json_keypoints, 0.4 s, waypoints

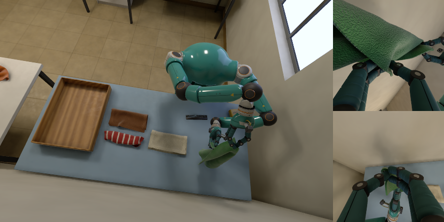R 600 75 486, 70 9 -71, 1 -99 -11, 0, tips 0 -6 143, 12 6 145, -12 6 145. L 579 54 312, 79 -25 56, -53 17 83, 0, tips 0 7 143, 12 -7 145, -12 -7 145. Base. Camera 757 -272 1117, -38 4 -92, -13 99 10
{"right": {"points": [515.7, 64.1, 570.8, 599.6, 84.5, 486.9, 599.8, 64.6, 484.6], "thumb": [0.0, -5.7, 143.4], "index": [11.5, 6.4, 145.3], "middle": [-11.5, 6.3, 144.9]}, "left": {"points": [484.2, 83.6, 244.6, 573.9, 55.8, 320.0, 584.5, 52.4, 303.4], "thumb": [0.0, 6.6, 143.2], "index": [11.5, -7.2, 144.9], "middle": [-11.5, -6.8, 144.6]}, "base": [0.0, 0.0, 0.000]}

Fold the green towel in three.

{"right": {"points": [513.3, 61.4, 570.8, 596.0, 84.2, 486.3, 597.6, 64.4, 484.8], "thumb": [0.0, 5.8, 137.3], "index": [11.5, -3.3, 140.9], "middle": [-11.5, -3.0, 140.5]}, "left": {"points": [478.4, 97.6, 253.4, 569.8, 60.5, 322.4, 578.7, 55.8, 305.1], "thumb": [0.0, -8.3, 134.8], "index": [11.5, 4.7, 139.6], "middle": [-11.5, 4.9, 139.5]}, "base": [0.0, -0.4, 0.000]}
